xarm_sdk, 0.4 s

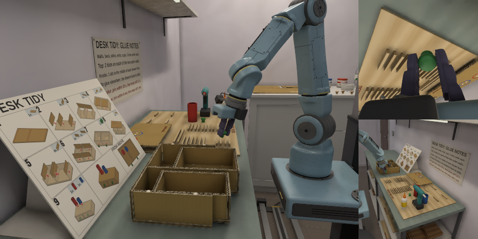R 380 166 943, 28 1 -96, 65 73 20, 21. Base. Camera 381 976 1205, 18 -95 -26, -98 -18 -3
arm.set_servo_cartesian([380.2, 165.9, 942.6, 168.5, 11.2, 136.2])
arm.set_gripper_position(252)
base.move(0.0, 0.0, 0.0)

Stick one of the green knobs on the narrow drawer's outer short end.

arm.set_servo_cartesian([382.5, 231.2, 953.3, 165.7, 23.2, 142.0])
arm.set_gripper_position(182)
